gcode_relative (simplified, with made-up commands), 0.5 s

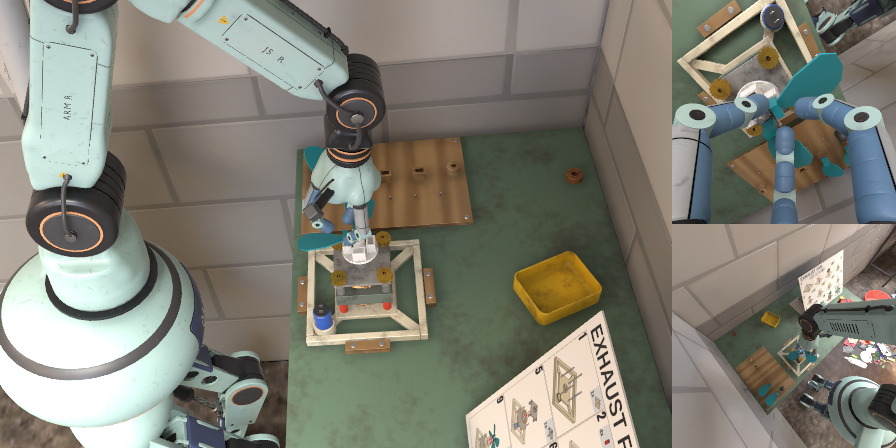R 318 -61 165, -16 2 -99, -26 96 6, 25, tips 0 -23 146, 16 10 145, -17 11 145. Base. Camera 215 -779 1035, 8 64 -77, 96 -25 -10

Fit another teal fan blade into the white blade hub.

G91 G1 X0.7 Y4.5 Z12.8 A0.0 B0.0 C-1.5 S28.0
M100 (thumb) 0.0 0.3 1.0
M100 (index) 1.3 0.2 1.4
